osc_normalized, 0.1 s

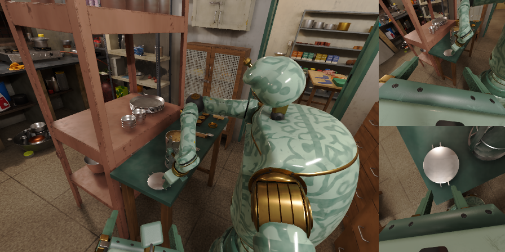R 428 4 67, 39 -16 -91, -40 -91 -1, 45. L 337 353 339, 45 -80 -39, -87 -31 -38, 110. Base. Camera 212 531 689, 23 -83 -50, -95 -30 6

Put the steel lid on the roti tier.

[0.006, -0.018, -0.052, 0.000, 0.000, 0.000, 0.18, 0.000, 0.000, 0.000, 0.000, 0.000, 0.000, -1.00, 0.000, 0.000, 0.000]
